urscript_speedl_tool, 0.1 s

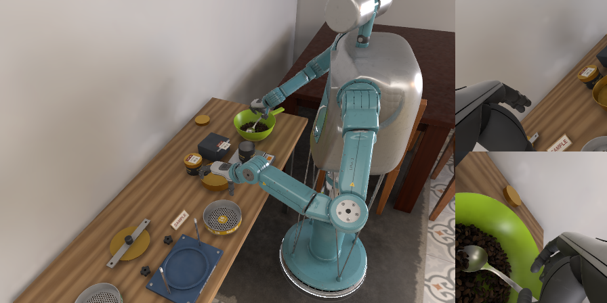R 107 982 1413, 11 95 29, -74 -11 66, 16, tips 17 24 106, 18 67 108, 7 43 74. L -84 829 793, -25 95 16, 80 30 -52, 96, tips 15 12 123, 21 -106 124, 4 -106 125. Base. Camera 1076, -4 65 76, 100 6 0

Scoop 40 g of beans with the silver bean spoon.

speedl(in_tool([0.003, -0.011, 0.029, -0.03, 0.01, 0.02]), a=5) # right
rq_move(216) # right
set_thumb([-0.001, -0.018, -0.009]) # right
set_index([0.000, -0.019, -0.001]) # right
set_middle([0.000, 0.000, 0.000]) # right
speedl(in_tool([0.000, 0.000, 0.000, 0.00, 0.00, 0.00]), a=5) # left
rq_move(0) # left
set_thumb([0.000, 0.000, 0.000]) # left
set_index([0.000, 0.000, 0.000]) # left
set_middle([0.000, 0.000, 0.000]) # left
set_base([0.000, 0.000, 0.00])
